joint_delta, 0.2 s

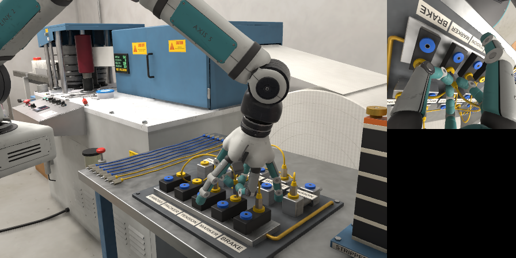R joints 68 45 85 13 65 -121, 317 -489 877, 10 30 -95, 68 67 29, 10, tips 0 -9 128, 89 -29 145, 12 10 133, -11 10 133, -89 -29 146. Torso joints 654. Base. Camera -289 -756 1189, 82 50 -26, 51 -86 -3

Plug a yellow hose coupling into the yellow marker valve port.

R500507502499492499490t500503498i500500501m490493494r508494494l500500500 B500500500
